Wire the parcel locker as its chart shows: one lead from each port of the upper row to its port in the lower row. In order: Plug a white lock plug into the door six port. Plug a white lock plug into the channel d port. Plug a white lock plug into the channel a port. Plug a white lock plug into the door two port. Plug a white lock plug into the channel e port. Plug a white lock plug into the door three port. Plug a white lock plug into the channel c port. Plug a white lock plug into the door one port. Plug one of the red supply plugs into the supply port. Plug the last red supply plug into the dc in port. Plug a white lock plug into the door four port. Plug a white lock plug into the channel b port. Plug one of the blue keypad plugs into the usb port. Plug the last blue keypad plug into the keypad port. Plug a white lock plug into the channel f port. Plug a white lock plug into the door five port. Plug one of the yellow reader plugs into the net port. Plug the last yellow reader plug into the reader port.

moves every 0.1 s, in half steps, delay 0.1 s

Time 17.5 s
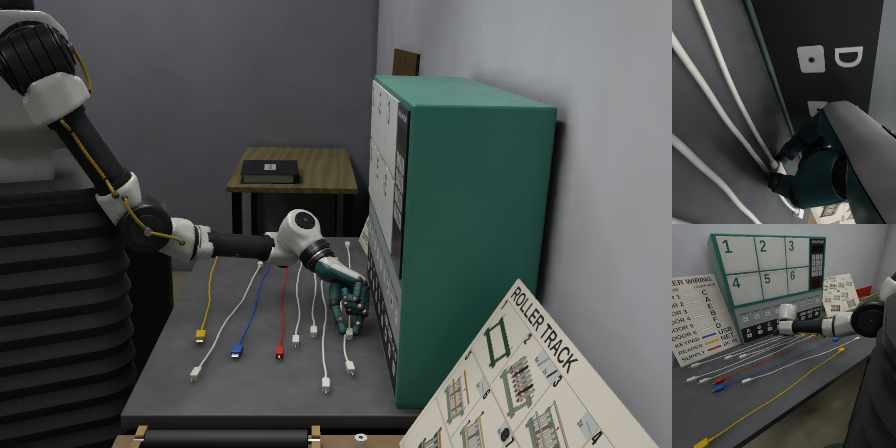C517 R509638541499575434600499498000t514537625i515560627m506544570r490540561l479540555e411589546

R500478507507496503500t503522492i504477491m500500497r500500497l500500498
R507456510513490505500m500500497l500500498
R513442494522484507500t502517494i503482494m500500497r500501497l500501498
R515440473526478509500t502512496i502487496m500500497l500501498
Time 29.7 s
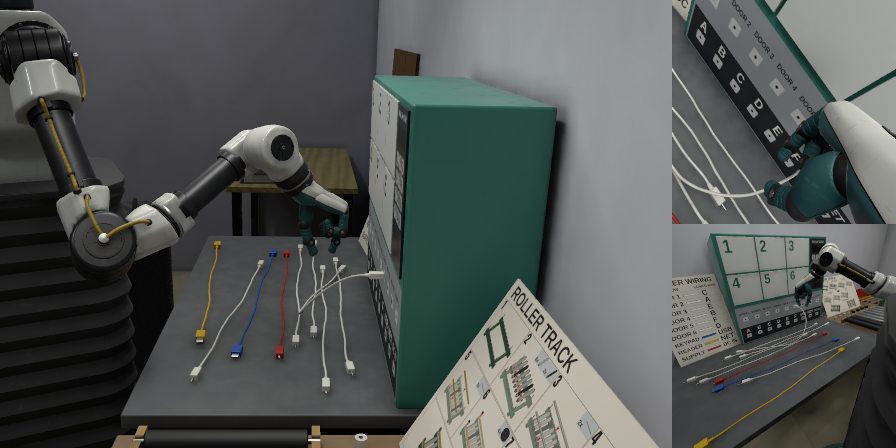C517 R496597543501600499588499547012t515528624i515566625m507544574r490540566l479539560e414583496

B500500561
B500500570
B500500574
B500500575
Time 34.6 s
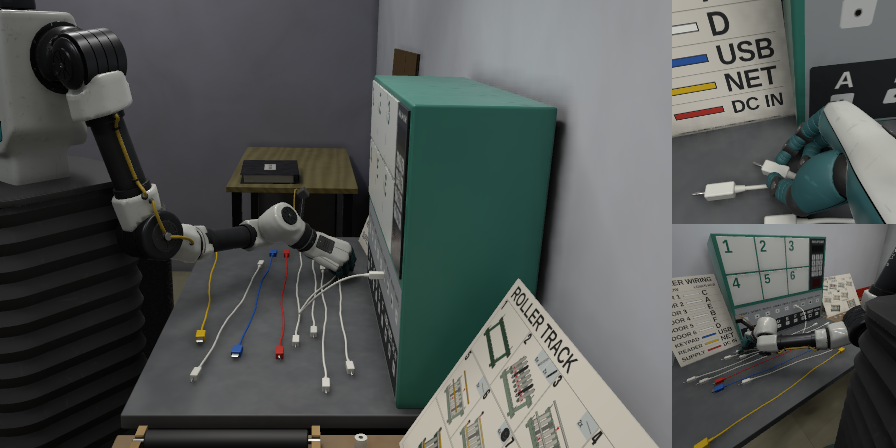C517 R506638625521576562595500468002t517535623i516561625m506544573r490540565l478539558e412595551

Rt499504499i501494498m500500497r500500497l501500497
Rt498502500i500496499l501500497
R498502501500504500500t499504499i501495499m500500497r500500497
R501502502500508500500t499508498i501492498m500500497r500500497l500500498
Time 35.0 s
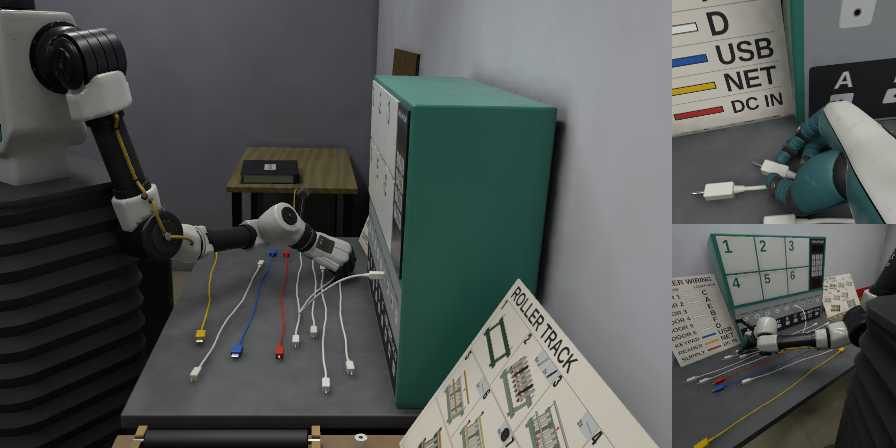C517 R506638625521576562595500468002t517535624i516561625m506544571r490540563l479539557e412595551

R503502501499510498500t499509497i501491497m500500497l500500498
Ri501491497m500500497r500500497l500500498
R500500500500504500500m500500497r500501497l501501498
Rm500500497l501501498
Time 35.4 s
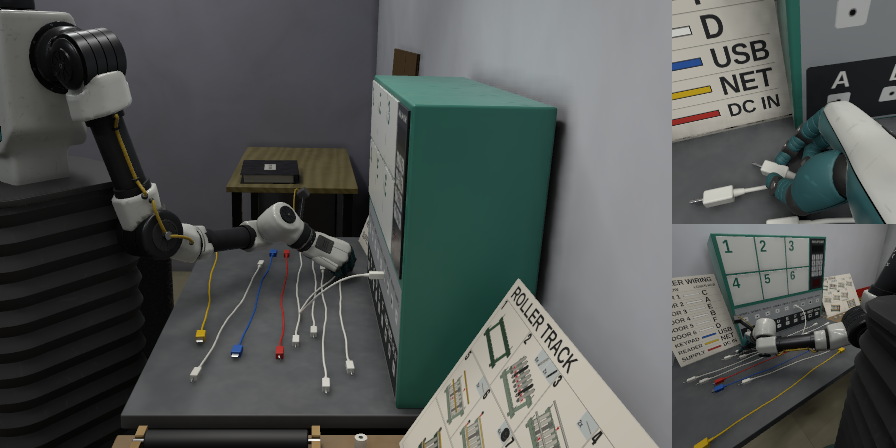C517 R507638625525575561593500463001t517536623i516559625m506544567r490540560l479539554e412595552

Rm500500497r500501498l500501498
R499488498t500513496i502488496m500500497r500501498
R495456493498502501500t500516495i502485495m500501498l500501499
R487430477499508498500i503485494r499501499l500501499
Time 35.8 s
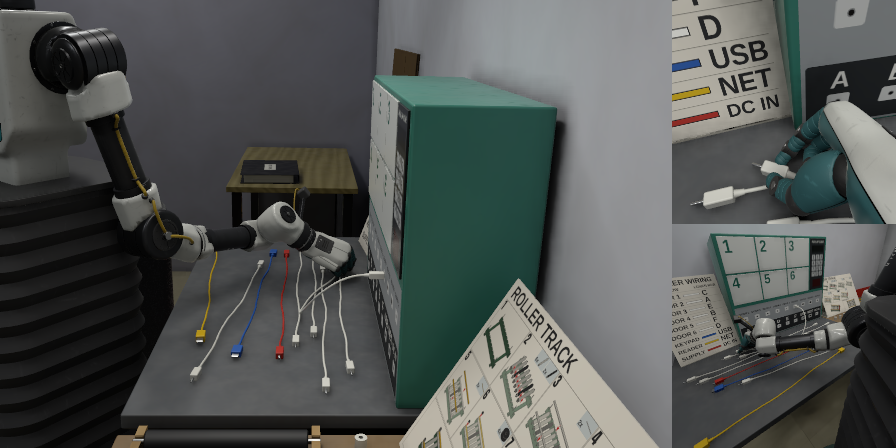C517 R507636625525575561593500462001t516536623i516559625m507544564r490541557l479541552e412596551

R471430447499518498500t501516494i503484494r499501499
R456446419500528500500
R451458405500532500500r500501499
R452468402500534500500
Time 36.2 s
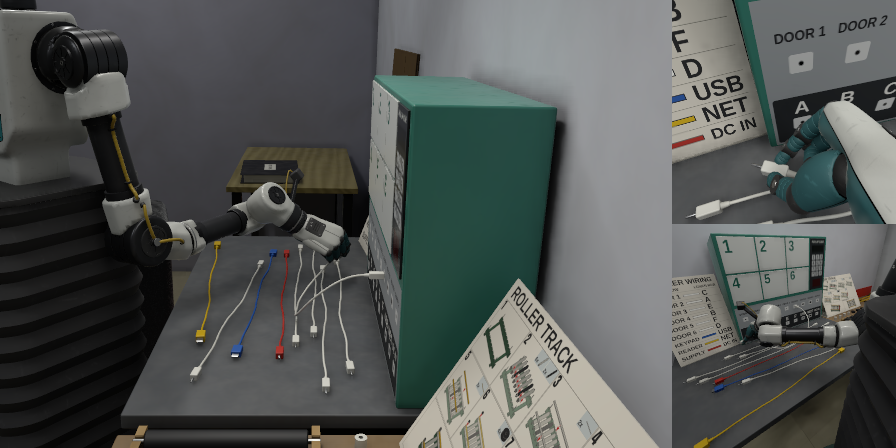C517 R501624612533575557586500449000t516537623i516559625m507545563r490542556l478542551e405597541

R452472399500536500500
R456476401500536500500
R464476406500538500500
R472476410500540500500
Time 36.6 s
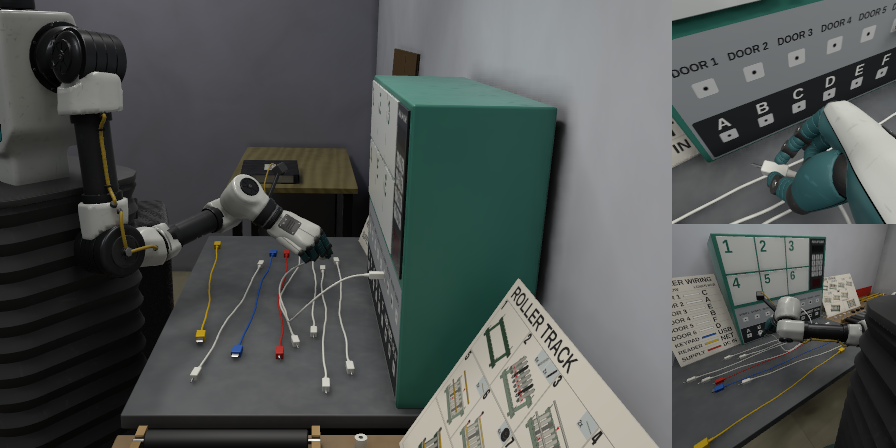C517 R493618591546575547571500430000t516537623i516559625m507545563r490543556l478542551e397597529

R484478421498540501500
R499480432497542499500
R516480445499542498500
R527482455500542500500
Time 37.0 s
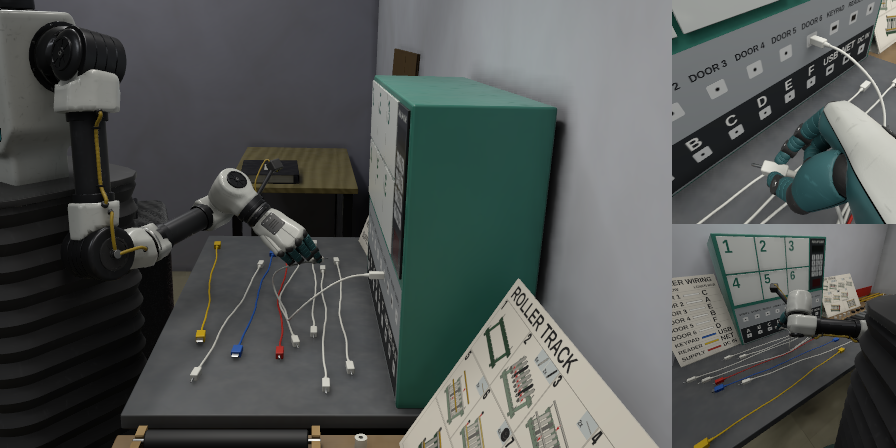C517 R491614575558575532548500412000t516537623i516559625m507545563r490543556l478542551e399596525

R538484464498540501500
R547486470498540501500
R552492474498540501500
R556506476500538500500
